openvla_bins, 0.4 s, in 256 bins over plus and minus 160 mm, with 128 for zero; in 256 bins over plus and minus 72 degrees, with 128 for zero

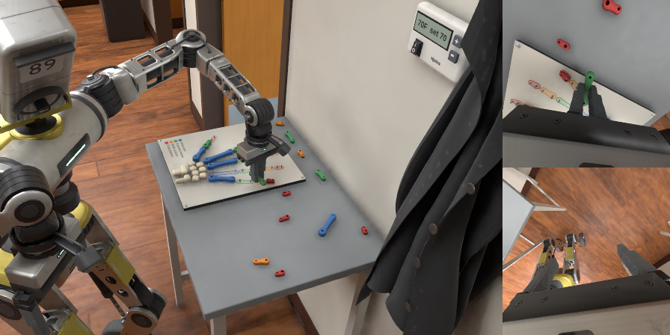R -290 197 728, -1 78 63, -24 61 -76, 110. L 18 23 1322, -1 78 63, -80 37 -48, 10. Base. Camera 910, 1 -78 -63

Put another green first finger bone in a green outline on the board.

128 128 128 128 128 128 255 115 86 181 129 64 76 0 128 128 128
